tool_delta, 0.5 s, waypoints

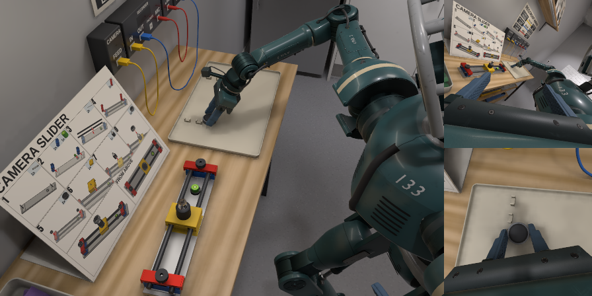R -34 771 897, -49 87 -3, -9 -2 100, 43. L 150 485 177, -33 13 94, 84 -42 35, 110. Base. Camera 792, 0 71 70, 100 0 0

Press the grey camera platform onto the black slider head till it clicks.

R512500478500500500490 B500500500
